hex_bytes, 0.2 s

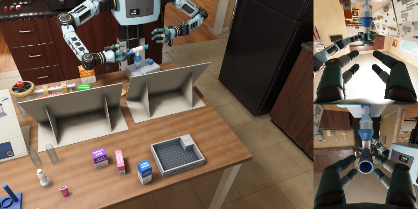R -159 647 1179, 81 2 59, -59 -1 81, 42, tips 19 -29 131, 19 29 131, -19 29 131, -19 -29 131. L 14 621 1312, -82 0 -57, 57 -2 -82, 30, tips 19 23 130, 19 -23 131, -19 -23 131, -19 23 131. Base. Camera 1731, 2 66 75, 100 -3 0

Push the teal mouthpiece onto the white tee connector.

8048056AC800800800A14800800800800800800800800800800800800800800800800800800BC5800800800800800800800800800800800800800800800
